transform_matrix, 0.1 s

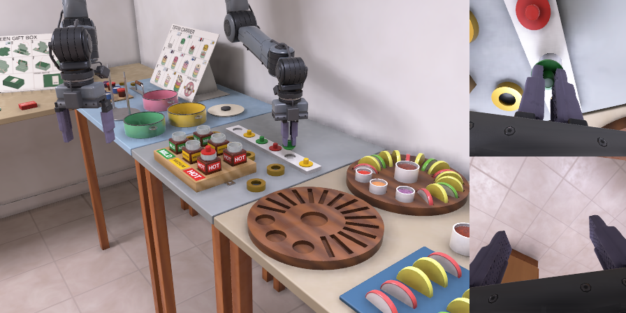R 546 -275 195, 5 0 -100, 49 87 3, 94. L 470 275 62, 0 0 -100, 23 97 0, 14. Base. Camera 1561 -265 573, -86 29 -42, 33 94 -3
right matrix: -0.868 0.495 0.048 0.546 0.496 0.869 0.001 -0.275 -0.041 0.025 -0.999 0.195; gripper: 0.094
left matrix: -0.973 0.230 0.001 0.470 0.230 0.973 -0.001 0.275 -0.001 0.000 -1.000 0.062; gripper: 0.014
base: 0.000 0.000 0.000

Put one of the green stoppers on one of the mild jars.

right matrix: -0.868 0.495 0.048 0.546 0.496 0.869 0.001 -0.276 -0.042 0.025 -0.999 0.195
left matrix: -0.973 0.230 -0.002 0.456 0.230 0.973 -0.001 0.243 0.002 -0.002 -1.000 0.095; gripper: 0.001
